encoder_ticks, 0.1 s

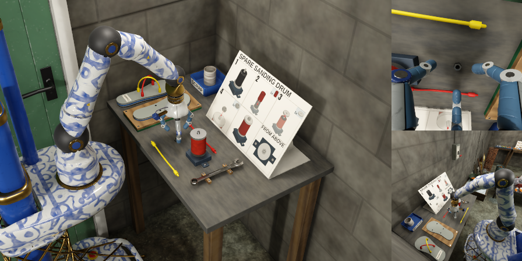R joints 5 21 8 117 -5 42 -60, 458 12 47, 1 0 -100, 41 91 0, 68, tips 0 -50 147, 34 19 141, -32 19 139. Torso joints 492. Base. Camera -240 -1244 1248, 41 65 -64, 85 -53 0
2102,2283,2136,3385,1997,2520,1363,68,0,-50,147,34,19,141,-32,19,139,492,0,0,2048

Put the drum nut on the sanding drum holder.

2112,2300,2150,3393,1985,2498,1309,48,0,-39,141,24,13,133,-22,13,133,492,0,0,2048
